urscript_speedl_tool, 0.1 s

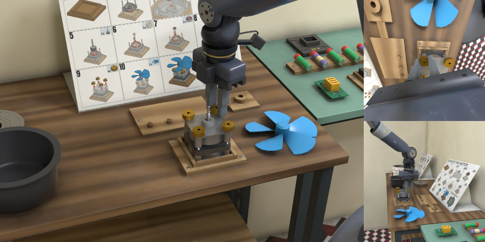R 81 680 1053, 1 100 0, 63 -1 -78, 22. Base. Camera 772, 1 56 83, 100 -1 0

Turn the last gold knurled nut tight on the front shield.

speedl(in_tool([0.009, 0.000, 0.001, 0.01, 0.01, 2.04]), a=5)
rq_move(255)
set_base([0.000, 0.000, 0.00])
